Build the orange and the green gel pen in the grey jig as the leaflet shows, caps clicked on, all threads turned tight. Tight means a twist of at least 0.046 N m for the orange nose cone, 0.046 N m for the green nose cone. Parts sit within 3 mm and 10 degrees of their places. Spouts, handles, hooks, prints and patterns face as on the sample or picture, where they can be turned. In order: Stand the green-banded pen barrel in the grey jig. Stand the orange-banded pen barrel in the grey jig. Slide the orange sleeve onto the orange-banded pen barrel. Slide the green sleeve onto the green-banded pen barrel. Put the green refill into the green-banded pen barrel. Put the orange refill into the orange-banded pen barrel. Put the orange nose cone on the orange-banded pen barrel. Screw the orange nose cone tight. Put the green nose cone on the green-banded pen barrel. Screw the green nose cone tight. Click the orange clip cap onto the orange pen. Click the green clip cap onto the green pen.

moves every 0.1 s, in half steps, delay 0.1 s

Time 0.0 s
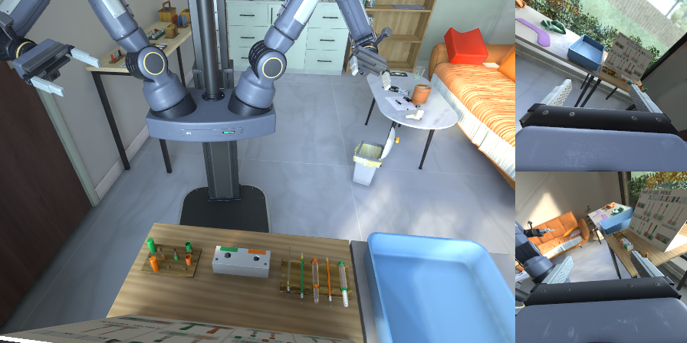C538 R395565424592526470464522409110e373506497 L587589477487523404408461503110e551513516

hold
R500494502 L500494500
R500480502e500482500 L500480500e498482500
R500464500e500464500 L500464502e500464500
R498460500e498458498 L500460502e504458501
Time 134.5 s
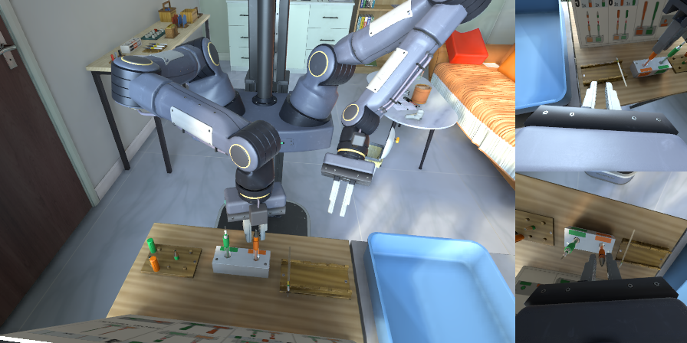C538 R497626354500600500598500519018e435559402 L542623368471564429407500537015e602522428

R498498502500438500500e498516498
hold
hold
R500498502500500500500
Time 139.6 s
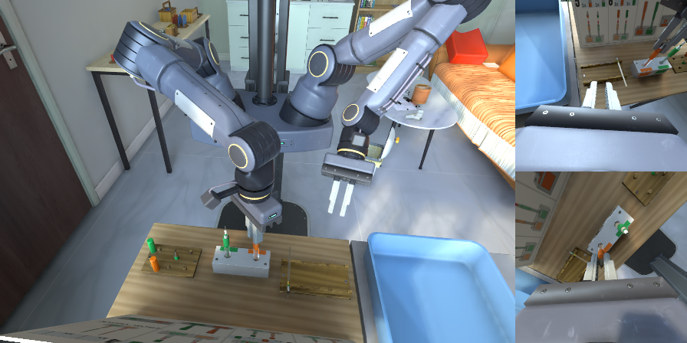C538 R497626353500600500442500582010e441545405 L542623368471564429407500537015e602522428

hold
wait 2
R498498502500500500510
hold
hold
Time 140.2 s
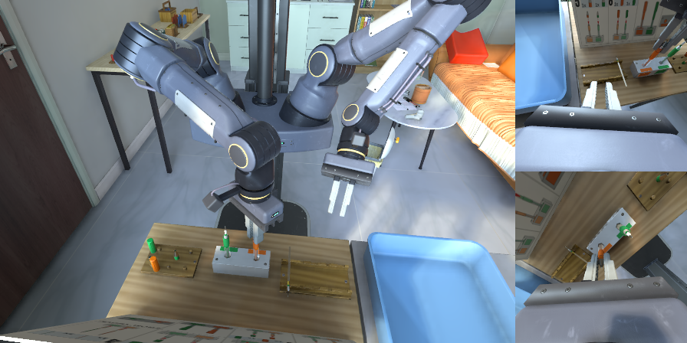C538 R497626353500600500436500577010e441545405 L542623368471564429407500537015e602522428

hold
hold
hold
R500496504
R500490504
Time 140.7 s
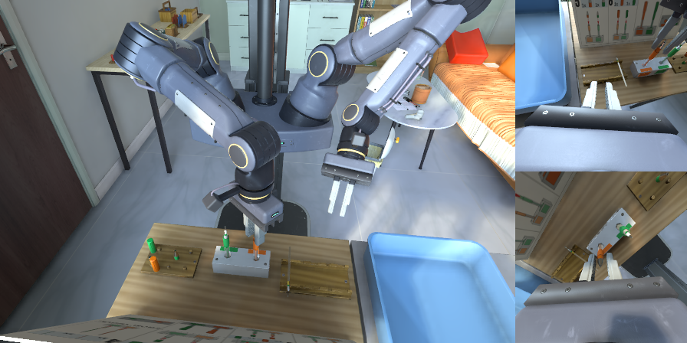C538 R497626353500600500436500577020e441545405 L542623368471564429407500537015e602522428

R498482502
R498474502
R498468502500498500500
R494462502500492500500
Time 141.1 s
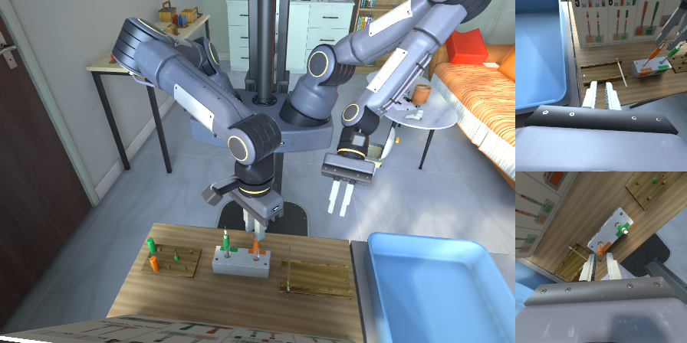C538 R497621354500600500436500577020e441543406 L542623368471564429407500537015e602522428

R486458503500478500500
R474458505500464500500
R456466508500450500500
R440476509500438500500
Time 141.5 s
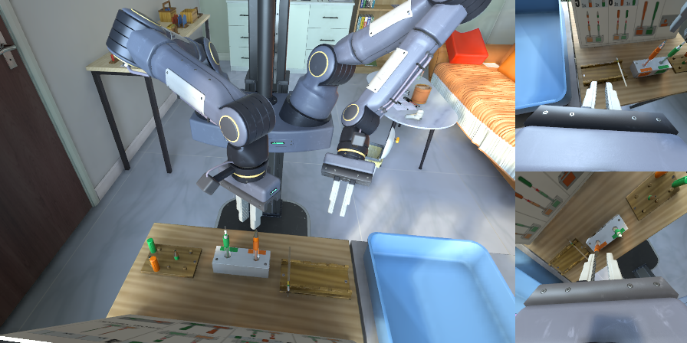C538 R494614354500600500424500565020e438540408 L542623368471564429407500537015e602522428

R430490509500432500500
R428506509500430500500
R426516509500428500500
R428524511500428500500
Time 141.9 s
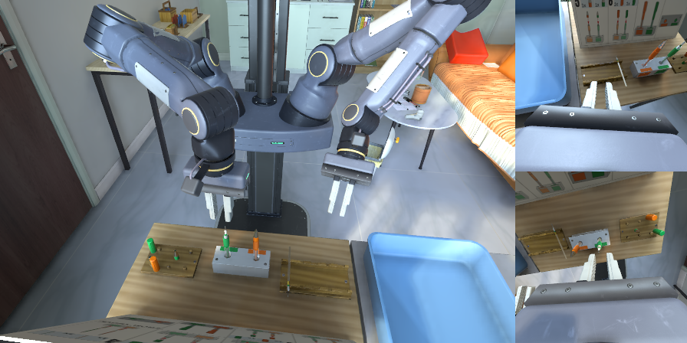C538 R478612356500600500401500514020e426539411 L542623368471564429407500537015e602522428

R430530511500430500500
R434534509500430500500
R434540509500428500500
R440546509500428500500
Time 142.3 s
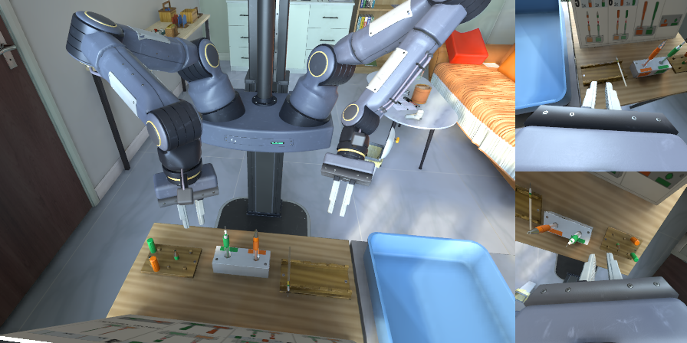C538 R464618357500600500405500468020e414542415 L542623368471564429407500537015e602522428

R448552508500430500500
R456556508500432500500e464542508
R468550507500444500500e474540503
R478544505500456500500
